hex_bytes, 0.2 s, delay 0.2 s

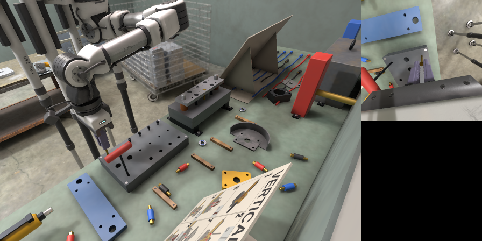R -242 400 415, 1 100 0, -73 0 68, 11. Base. Camera 1343, -3 62 78, 100 5 0

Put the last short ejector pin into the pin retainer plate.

6777DA66E800800800EDD800800800
